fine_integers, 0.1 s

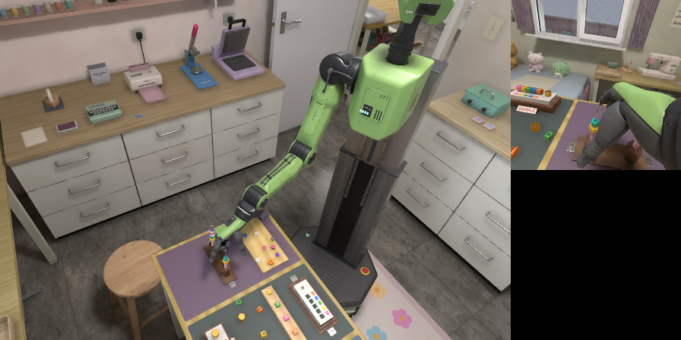R 618 -189 895, 38 31 -87, 85 -50 19, 72, tips 15 -12 123, 15 105 124, 7 44 74, -10 40 66. Base. Camera 1085 235 1925, -58 -42 -70, -62 79 5
61763,-18911,89476,-25437,-15340,-7661,7166,1503,-1220,12298,1493,10507,12380,657,4385,7366,-1009,4033,6576,0,0,0

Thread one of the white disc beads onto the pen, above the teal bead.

61519,-19238,90178,-25455,-15257,-7699,4809,1513,416,12321,1494,8779,12202,658,4351,7332,-1012,4045,6517,-2,11,1
